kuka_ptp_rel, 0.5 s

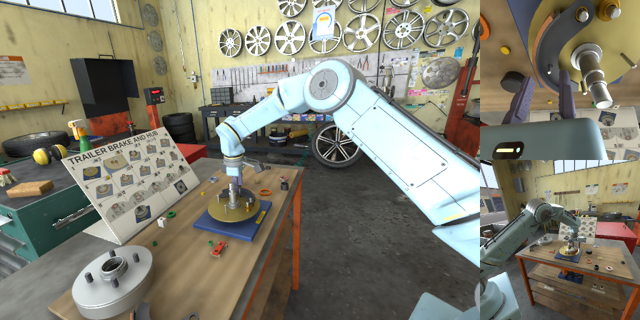R joints 11 49 22 72 -39 73 -43, 687 8 99, 0 0 -100, -58 81 0, 38. Torso joints 503. Base. Camera 137 382 451, 76 -55 -36, -61 -79 -8

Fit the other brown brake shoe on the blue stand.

PTP_REL {A1 -4.35, A2 -7.42, A3 -3.51, A4 0.10, A5 3.25, A6 7.36, A7 24.65}
GRIP(42.8)
